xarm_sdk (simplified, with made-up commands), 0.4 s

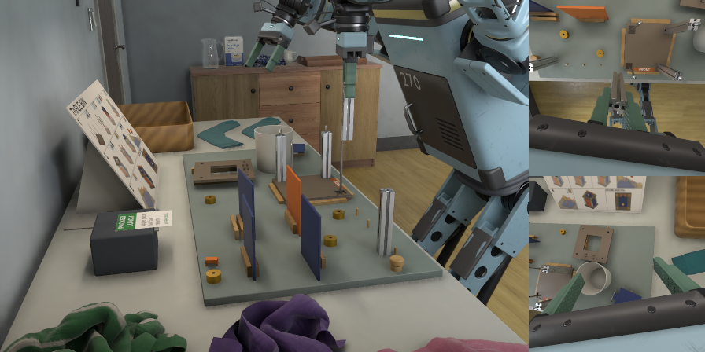R 446 -304 292, 54 17 -83, 29 -96 0, 110. L 333 111 275, 0 0 -100, -20 -98 0, 21. Base. Camera 705 1114 449, -17 -93 -32, -98 19 -2
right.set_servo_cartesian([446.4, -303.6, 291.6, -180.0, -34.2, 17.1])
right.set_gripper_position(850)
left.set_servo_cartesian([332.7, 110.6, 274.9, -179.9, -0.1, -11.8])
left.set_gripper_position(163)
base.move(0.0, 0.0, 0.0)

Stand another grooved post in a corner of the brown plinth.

right.set_servo_cartesian([446.0, -303.7, 290.7, -180.0, -34.1, 17.2])
left.set_servo_cartesian([327.5, 65.5, 285.0, -180.0, 0.1, -0.1])
left.set_gripper_position(101)
base.move(-0.1, -0.1, 0.0)
